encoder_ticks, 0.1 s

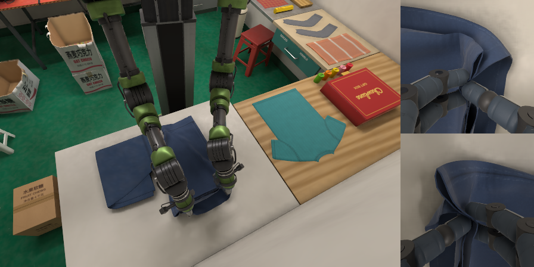R joints -12 25 74 7 -59 169, 673 -81 73, 0 0 -100, -93 -38 0, 0, tips 0 -5 140, 12 7 144, -12 8 145. L joints -18 19 82 -22 -68 -145, 629 87 73, -1 0 -100, 96 27 0, 0, tips 0 4 141, 12 -7 144, -12 -6 144. Torso joints 644. Base. Camera 800 -84 865, -47 16 -87, 23 97 5
1909,2332,2890,2130,1372,3966,0,0,-5,140,12,7,144,-12,8,145,1846,2269,2986,1793,1269,401,0,0,4,141,12,-7,144,-12,-6,144,644,0,0,2048

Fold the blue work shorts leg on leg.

1909,2313,2930,2130,1356,3968,0,0,14,130,12,-10,136,-12,-11,135,1841,2252,3021,1793,1257,402,0,0,-15,130,12,11,135,-12,12,135,644,0,0,2048
